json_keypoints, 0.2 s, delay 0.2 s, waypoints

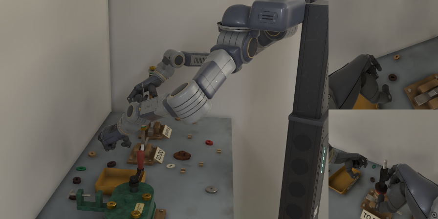R 470 151 196, -25 43 -87, 87 50 0, 24, tips 16 20 106, 16 74 108, 7 43 74, -10 40 66, -21 39 59. L 483 306 100, 17 -44 -88, -93 -36 0, 25, tips 16 -19 107, 16 -75 107, 7 -44 74, -10 -40 66, -22 -39 60. Base. Camera -434 1482 782, 49 -80 -34, -85 -52 1
{"right": {"points": [499.9, 98.9, 300.4, 451.0, 140.1, 196.5, 489.2, 161.9, 196.4], "thumb": [16.3, 19.7, 106.0], "index": [16.4, 74.1, 107.6], "middle": [6.5, 43.2, 73.8], "ring": [-10.0, 40.2, 65.5], "little": [-21.2, 38.7, 59.0]}, "left": {"points": [462.4, 359.0, 205.8, 462.1, 297.9, 100.1, 504.0, 314.2, 100.1], "thumb": [16.4, -19.4, 106.6], "index": [16.4, -74.7, 107.2], "middle": [6.5, -43.9, 73.9], "ring": [-9.9, -39.9, 66.0], "little": [-21.5, -38.8, 59.6]}, "base": [0.0, 0.0, 0.000]}

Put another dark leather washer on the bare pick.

{"right": {"points": [486.7, 44.0, 320.4, 437.9, 85.1, 216.5, 475.9, 106.8, 216.4], "thumb": [16.1, 18.4, 106.4], "index": [16.3, 74.0, 107.6], "middle": [6.6, 43.7, 72.7], "ring": [-10.2, 39.8, 65.1], "little": [-21.2, 38.7, 59.7]}, "left": {"points": [508.0, 340.6, 159.0, 493.6, 287.1, 50.2, 538.0, 294.7, 50.0], "thumb": [15.6, -19.2, 107.1], "index": [16.3, -74.7, 107.2], "middle": [6.6, -43.7, 73.7], "ring": [-9.9, -39.8, 66.0], "little": [-21.3, -38.8, 59.5]}, "base": [-0.4, -0.2, 0.000]}
